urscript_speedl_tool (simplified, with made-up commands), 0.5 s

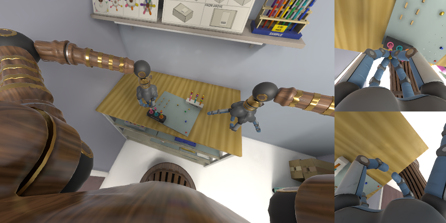R 402 628 317, 0 100 0, -40 0 -92, 18, tips 0 -19 163, 146 0 157, 0 19 163, -146 0 158. L -123 621 460, -1 100 1, 79 0 61, 12, tips 0 16 178, 16 1 178, 0 -16 178, -15 0 179. Base. Camera 1619, 0 84 54, 100 0 0

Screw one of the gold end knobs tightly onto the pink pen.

right: speedl(in_tool([0.000, 0.000, 0.000, 0.00, 0.00, 0.00]), a=5)
right: rq_move(231)
right: set_thumb([0.000, 0.000, 0.000])
right: set_index([0.000, 0.000, 0.000])
right: set_middle([0.000, 0.000, 0.000])
right: set_ring([0.000, 0.000, 0.000])
left: speedl(in_tool([0.000, -0.001, 0.000, 0.03, 0.00, -1.66]), a=5)
left: rq_move(234)
left: set_thumb([0.000, 0.003, 0.002])
left: set_index([0.002, 0.000, 0.000])
left: set_middle([0.000, -0.005, 0.002])
left: set_ring([-0.006, 0.000, 0.000])
set_base([0.000, 0.000, 0.000])
